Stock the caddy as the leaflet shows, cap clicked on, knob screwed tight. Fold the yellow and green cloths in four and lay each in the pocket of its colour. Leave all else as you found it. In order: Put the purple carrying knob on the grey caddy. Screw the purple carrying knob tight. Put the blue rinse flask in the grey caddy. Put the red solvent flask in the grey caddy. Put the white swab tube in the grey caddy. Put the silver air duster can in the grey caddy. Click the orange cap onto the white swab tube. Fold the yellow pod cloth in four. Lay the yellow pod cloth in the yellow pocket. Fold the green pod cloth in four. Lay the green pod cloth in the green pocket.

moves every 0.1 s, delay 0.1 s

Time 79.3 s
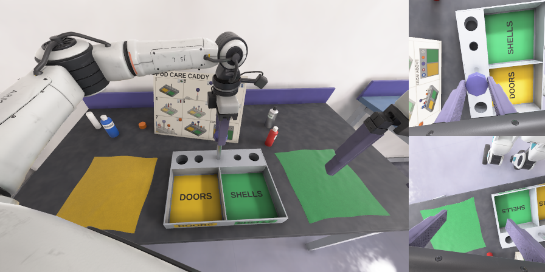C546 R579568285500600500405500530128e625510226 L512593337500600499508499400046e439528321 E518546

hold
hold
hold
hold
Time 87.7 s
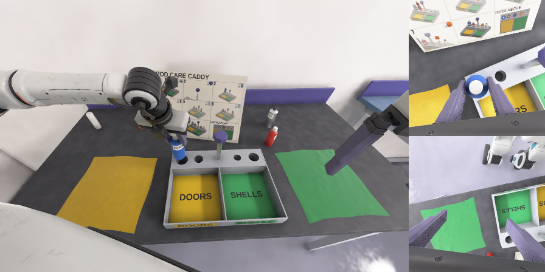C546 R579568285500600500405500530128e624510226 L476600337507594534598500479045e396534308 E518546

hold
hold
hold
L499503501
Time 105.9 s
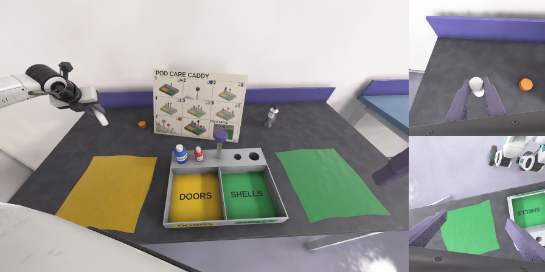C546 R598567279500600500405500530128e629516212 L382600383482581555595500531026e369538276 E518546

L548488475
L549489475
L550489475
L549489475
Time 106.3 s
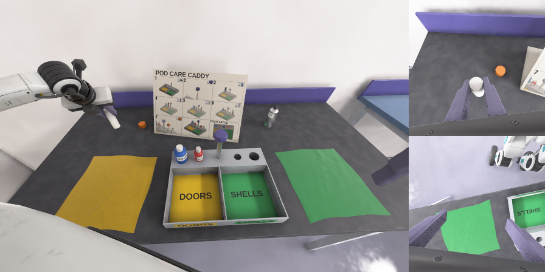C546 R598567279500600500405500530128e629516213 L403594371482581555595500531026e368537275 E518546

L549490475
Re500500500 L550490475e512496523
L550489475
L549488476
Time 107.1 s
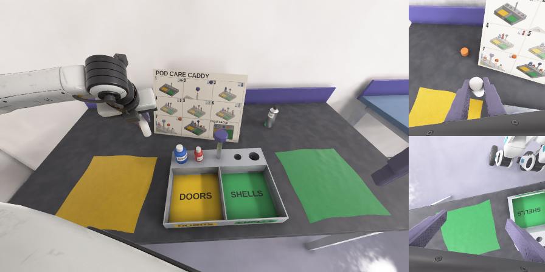C546 R598567279500600500405500530128e629516213 L446584350482582555595500531026e383536296 E518546

L550491476e545483534
L550493476e549474530
L550494476e554468525
L550497477e557465518
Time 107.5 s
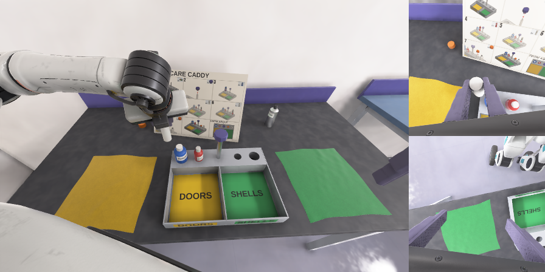C546 R598566279500600500405500530128e629516213 L468580339482581555595500531026e402528311 E518546

L550500477e558464511
L551503477e561462503
L551504478e561471499
L551506481e560487497
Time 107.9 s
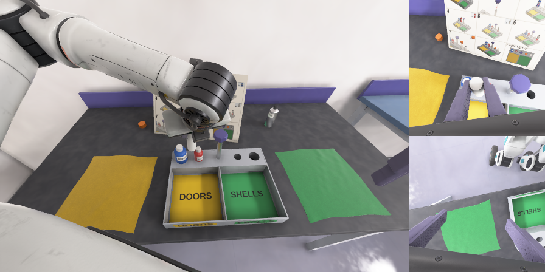C546 R598567279500600500405500530128e629516213 L490581329482581555595500531026e429512316 E518546

L552509484e558490493
L553511490e556496490
L553512498e549506491
L549517509
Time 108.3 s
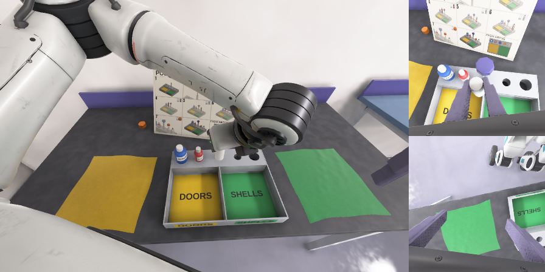C546 R598567279500600500405500530128e629516213 L513585324481582555595501531026e456508314 E518546

L542521521
L531525531
L519528536
L509527529
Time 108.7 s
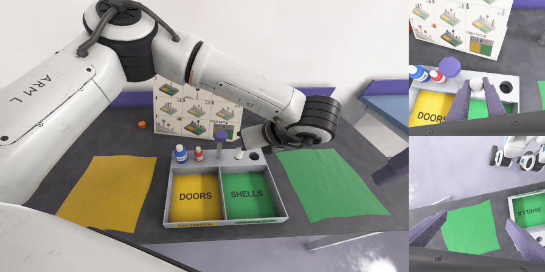C546 R598567279500600500405500530128e629516213 L529594333481582554595501532026e471515311 E518546

L503523518
L500513508
L499504502500501500500
hold
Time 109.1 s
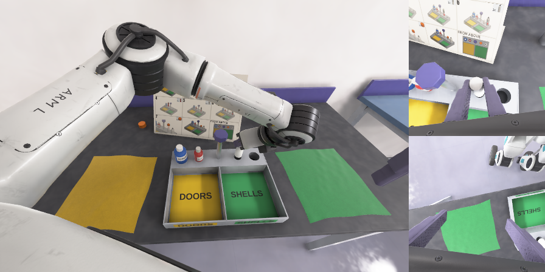C546 R598567279500600500405500530128e629516213 L531602340483582555595500531026e473522312 E518546

L499500501
hold
hold
L500504500
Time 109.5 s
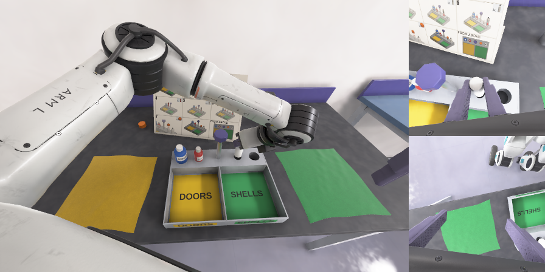C546 R598567279500600500405500530128e629516213 L531602340483582555595500530026e472522312 E518546

L501509500
L501511500
L500511500
L500515499
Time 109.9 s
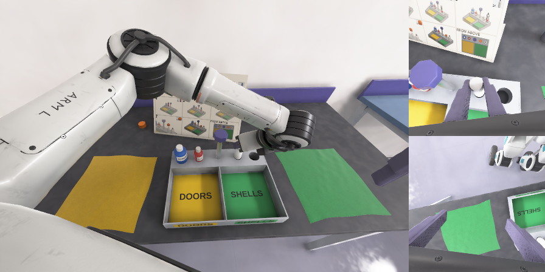C546 R598567279500600500405500530128e629516213 L531606340482582555595500530026e473524312 E518546

L500520500
L500521500
L500519500
L500512500
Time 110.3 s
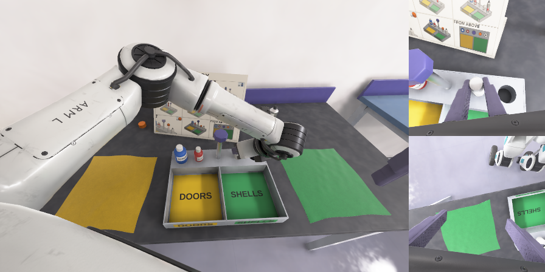C546 R598567279500600500405500530128e629516213 L531614340482582555595500530026e474528312 E518546

hold
hold
L500501500500500500515
hold
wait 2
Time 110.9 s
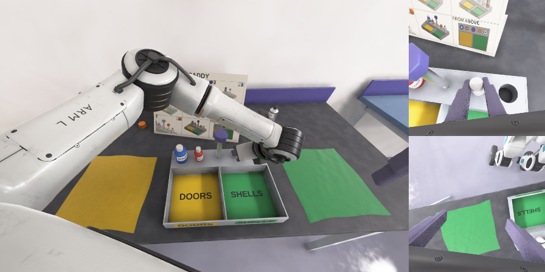C546 R598567279500600500405500530128e629516213 L531616340482582555595500530026e475530312 E518546

hold
hold
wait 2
R499501506500504502460 L500488500
R498503513500508504460 L500474500498500499500
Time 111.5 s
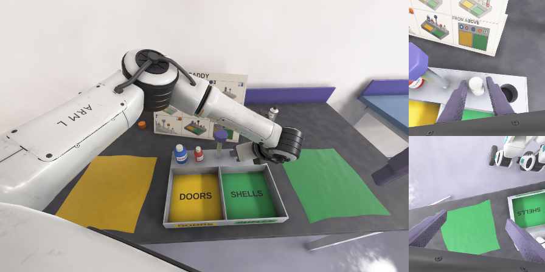C546 R598567279500600500405500531128e629516213 L531616340482582555595500530041e475530312 E518546

R496504520500511505460 L501461499494500498500
R495505524501515507460 L501453497490500497500
R494506527502517508463 L501448497488500496500
R495506528502517508500 L499447497487500496500
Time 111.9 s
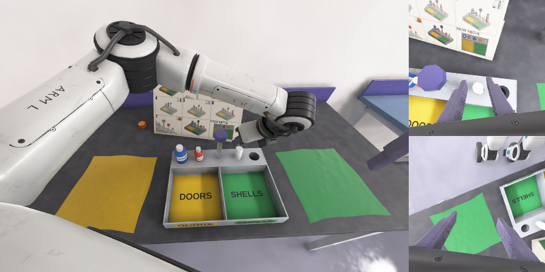C546 R597569288491600502413491549076e628516217 L531598339486588546595500530041e469522314 E518546

R494506528501516508500 L493450500487500497500
R494506528501516508500 L484454504488499497500
R495506529502517507500e497499511 L471466508488499496500e464486505
R495505528502517507500 L459478512488500496500
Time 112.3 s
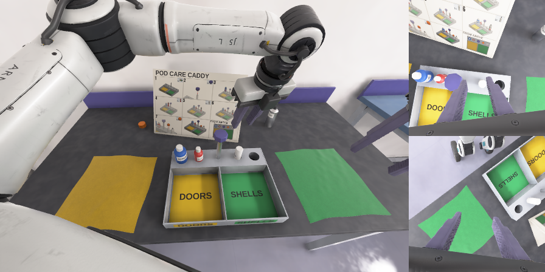C546 R594571301480598506430481569068e627516224 L526577340491595529595500530041e459513315 E518546

R495505528502517508500 L452491515488500497500
R495506529502517508500 L451500515488500497500
R496506529502517508500 L456506514489500497500
R495506529502517508500 L464509511490500497500
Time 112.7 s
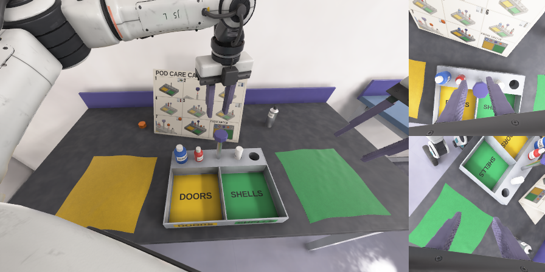C546 R592574313471595515453472584068e626517229 L506573346497599511595499530041e438513317 E518546

R495506529502517508500 L477515506492500498500
R496505529501517507500 L489518503494500499500
R497505529501517507500e496502511 L497513501
R496506529502516508500e496501510
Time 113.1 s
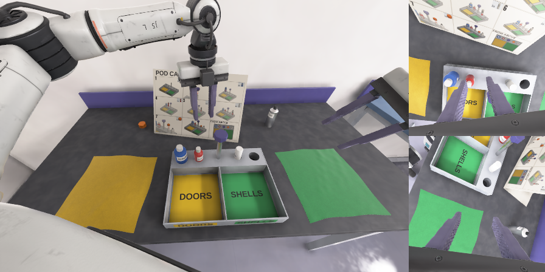C546 R590576326465591524479467592068e625519235 L497580348500600500595500530041e429519318 E518546

R496506528502517508500
R496505529502517508500
R497505529502517508500
R497505529502517508500
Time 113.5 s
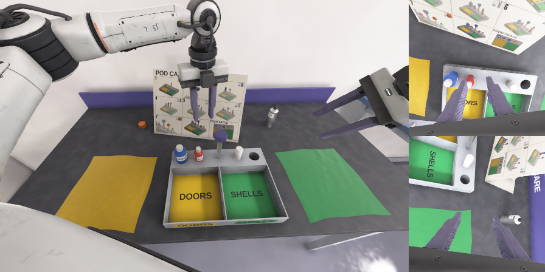C546 R588579341462585537511465593068e622521241 L497580348500600500595500530041e429520318 E518546

R497505529501517508500 L500500500
R497505529501517507500
R497505529502517507500
R497505529502517508500
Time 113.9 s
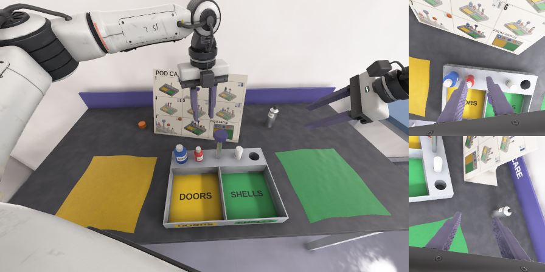C546 R587581352463581546535466587068e620522245 L497580348500600500595500530041e429520318 E518546

R498505529502517508500
R498506529502517507500
R498505529502517507500
R498505529501517508500e488499515
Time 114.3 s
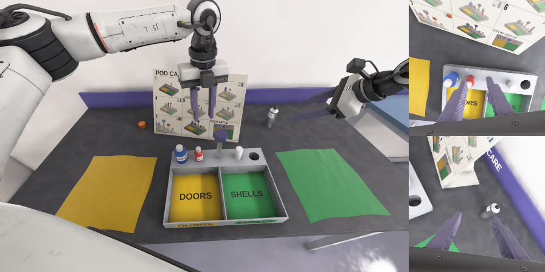C546 R585584365467575557560470574068e617524251 L497580348500600500595500530041e429520318 E518546

R499506529501517508500
R498505529502517508500
R498505528502517507500
R499505528502517507500
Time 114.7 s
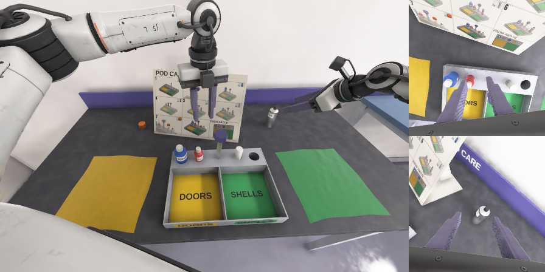C546 R585586377474571566580478555068e611525258 L497580348500600500595500530041e429520318 E518546

R499505528501517508500
R499506528501517508500
R499506528502517507500
R499506528502517507500
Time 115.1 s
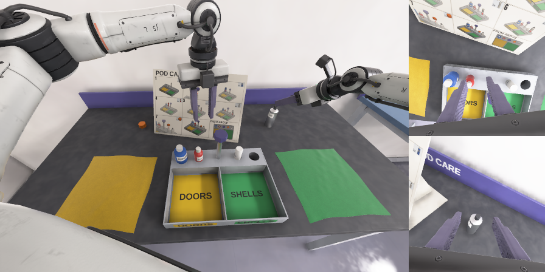C546 R584589390483567572594488533068e602526267 L497580348500600500595500530041e429520318 E518546

R499508526501517507500
R500512522501516507500
R500513514501512505500
R501514507501507503500
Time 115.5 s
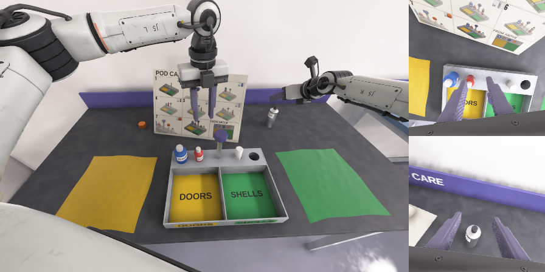C546 R583594400495565576600499508068e589531276 L497580348500600500595500530041e429520318 E518546

R501508503501504501500
hold
hold
hold
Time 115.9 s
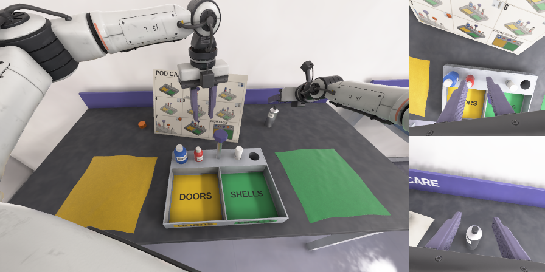C546 R584596401497564577600500504068e587532277 L497580348500600500595500530041e429520318 E518546

R501512500
R501524501
R500531501
R500531501
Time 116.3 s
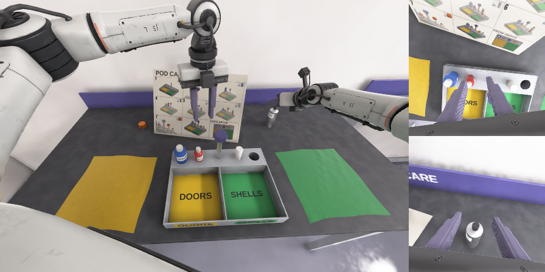C546 R584603401497564577600500504068e586536277 L497580348500600500595500530041e429520318 E518546

R499529500500499500500
R500524500
R501514500
hold
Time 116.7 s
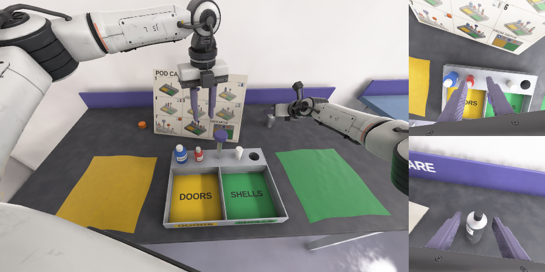C546 R584614401496564576600500505068e583547278 L497580348500600500595500530041e429520318 E518546

hold
R500500500500500500463
hold
hold
hold
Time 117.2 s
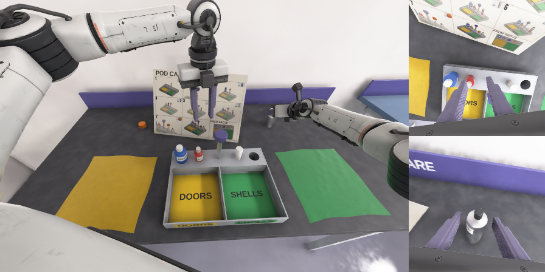C546 R584615401496564577600500505059e582548278 L497580348500600500595500530041e429520318 E518546

hold
hold
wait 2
R498489498500499500500
R496478495500498500500
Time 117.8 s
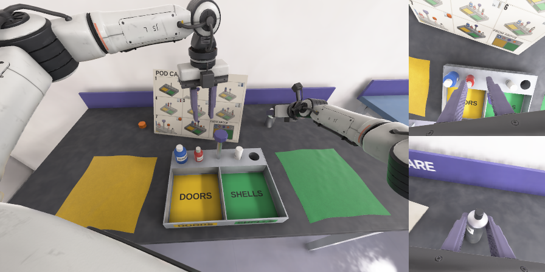C546 R584614401496564576600500505039e582548278 L497580348500600500595500530041e429520318 E518546

R491472485500495500500
R484475474499493500500
R480478466499491500500e530460481
R475482459499490500500e532467474
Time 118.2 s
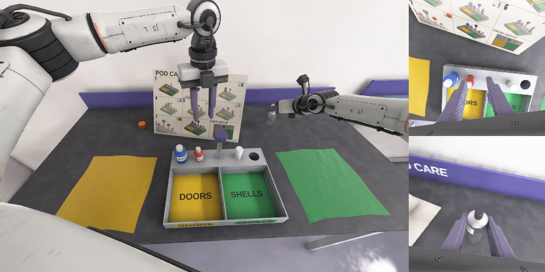C546 R579603393490564576599500513039e592532274 L497580348500600500595500530041e429520318 E518546

R471485454500489501500e531474473
R470487453500488501500e531484471
R469488452500488501500e533497469
R469489452500489500500e530503470
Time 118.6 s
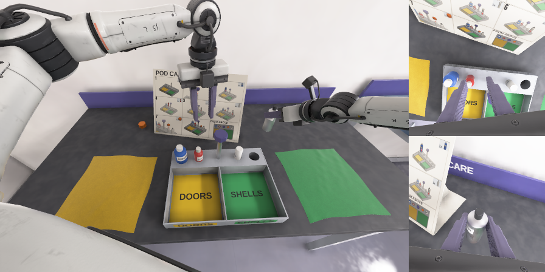C546 R567597374478564573596500529039e605520263 L497580348500600500595500530041e429520318 E518546

R470491453500489500500
R470493453499489500500
R471499454499489501500
R474504458500489501500e512503483
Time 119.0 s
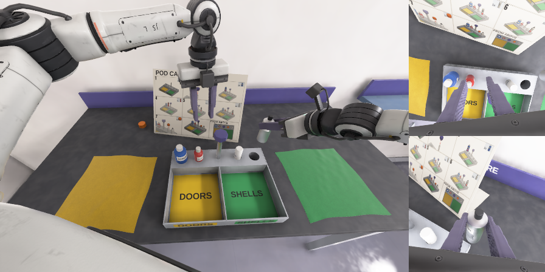C546 R553593351465564568589500545039e618521249 L497580348500600500595500530041e429520318 E518546

R480512468500491500500e508507490
R487517481500494500500e504510497
R494515491e502510500
R498507497e501505500
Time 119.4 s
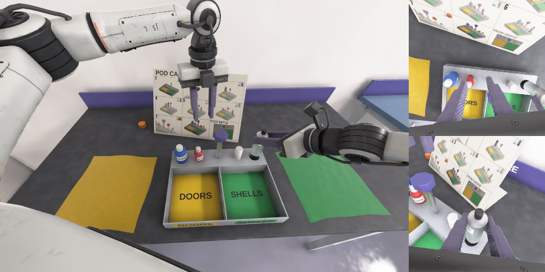C546 R547599341459564565585500553039e620524246 L497580348500600500595500530041e429520318 E518546

Re500500500
hold
hold
R500503500
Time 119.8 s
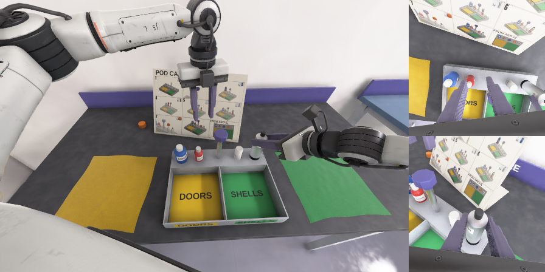C546 R547599341459564565585500553039e620524246 L497580348500600500595500530041e429519318 E518546

R500507501
R500509501
R500510500
R500513500
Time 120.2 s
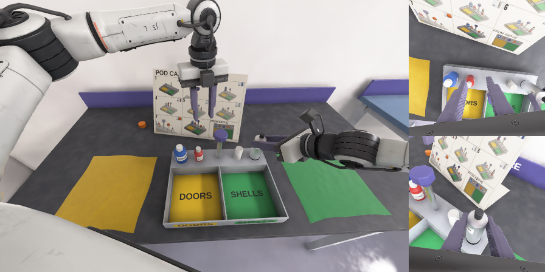C546 R547602341459564565585500553039e620527247 L497580348500600500595500530041e429519318 E518546

R500518500
R500521500
R501521500500500500500
R501515500
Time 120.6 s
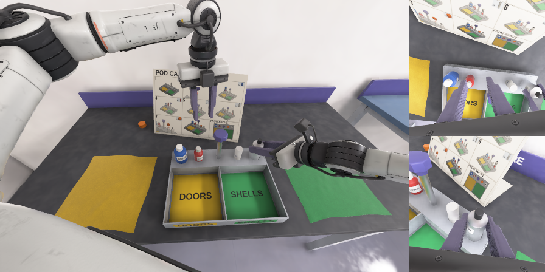C546 R547610341459564565585500553039e620534247 L497580348500600500595500530041e429519318 E518546

R500506500
hold
hold
R499500499500500500514
hold
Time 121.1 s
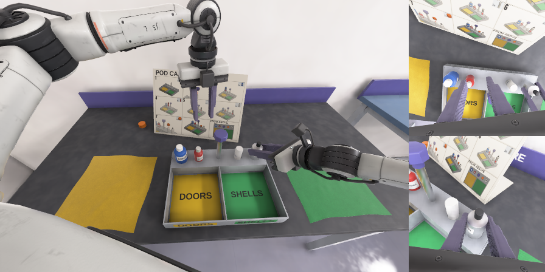C546 R547613341459564565585500553039e620537248 L497580348500600500595500530041e429519318 E518546

R500500500
hold
hold
hold
R500489500 L491503505501501500523
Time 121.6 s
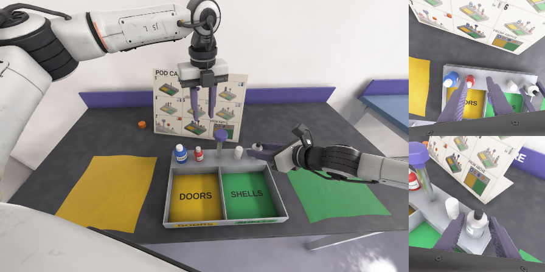C546 R547613341459564565585500553053e620537248 L497580348500600500595500530041e429519318 E518546

R500478500499500499500e497474503 L480506511502503500500
R501473499494500496500e490454508 L469509518503505500500
R502474498489500493500e485449510 L462512523504506500500
R506476496486500491500e485460508 L458514525504506500500
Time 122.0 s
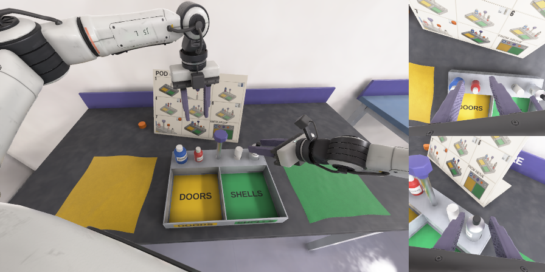C546 R547606341461567563585500553053e619527249 L490582353500600503597499526064e422521318 E518546

R508477493484500490500e488473506 L457513525505507500500
R511478490484500490500e489479505 L457513525505507501500
R513480488484500491500e489482505 L457513526505507501500
R516482487484500491500e488484506 L457513526505507500500
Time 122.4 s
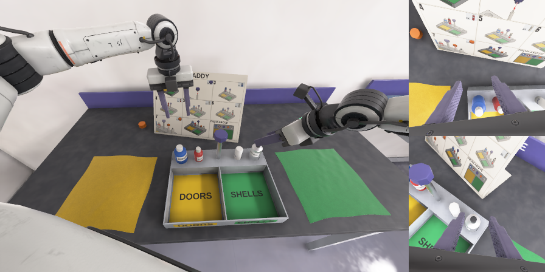C546 R551596338472584546585499553053e613513251 L471588364500599510599498516064e409525314 E518546

R519483486484500490500 L457514525505507500500
R521484486484500490500 L457514526505507501500
R521484486484500490500 L457513526505506501500
R521485486484500490500 L457513526505506500500
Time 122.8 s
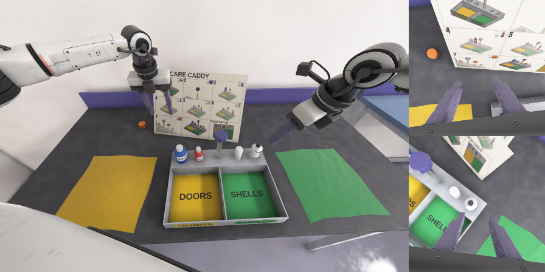C546 R559588332485596525585500553053e609507254 L452594375502599517600498505064e399529309 E518546

R520486486485500491500 L457513526505507500500
R516489489488500493500 L457513525505507500500
R512492492492500494500 L458514525505507501500
R506496496 L461520524505507501500
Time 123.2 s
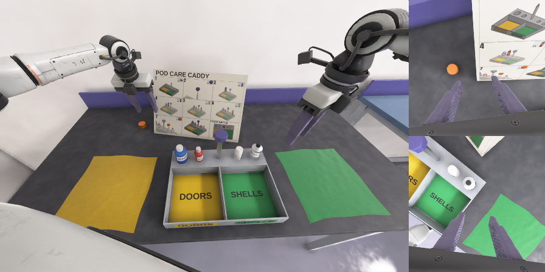C546 R567582326497600503584501554053e603503258 L433600386504597523600498494064e393533305 E518546

R502498499498500499500 L465526522506507500500
R501500500 L473534517506507500500e496512497
L483539511505506500500e499512500
L492534506504504501500
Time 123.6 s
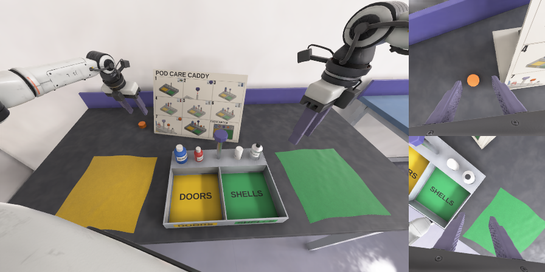C546 R569580325499600499584501554053e601503259 L418612396506595530599499483064e391538304 E518546

L498525502503503501500
L501513500
hold
hold
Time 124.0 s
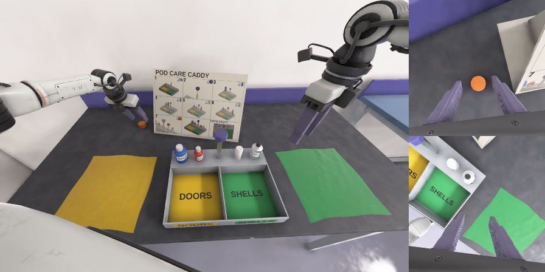C546 R569580325500600499584501554053e601503259 L415622397507594533598500479064e391541304 E518546

hold
L501508501
L501516501500500499500
L501520500
